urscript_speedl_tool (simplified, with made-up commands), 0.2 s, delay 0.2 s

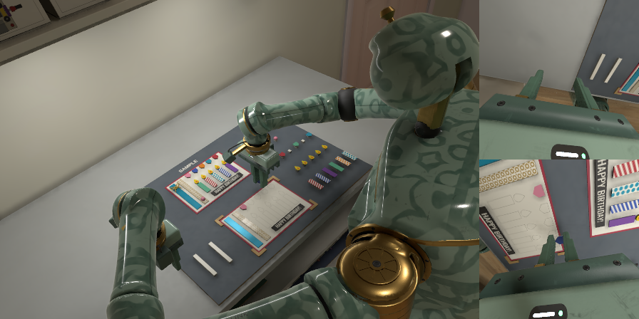R -14 851 841, 1 100 0, -69 1 73, 17. L -228 784 512, 0 100 0, 72 0 69, 60. Base. Camera 893, -6 67 74, 100 8 0

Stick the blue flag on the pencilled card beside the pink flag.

right: speedl(in_tool([0.081, -0.024, 0.019, 0.00, 0.01, 0.01]), a=5)
right: rq_move(255)
left: speedl(in_tool([0.000, 0.000, 0.000, 0.00, 0.00, 0.00]), a=5)
left: rq_move(116)
set_base([0.000, 0.000, 0.00])
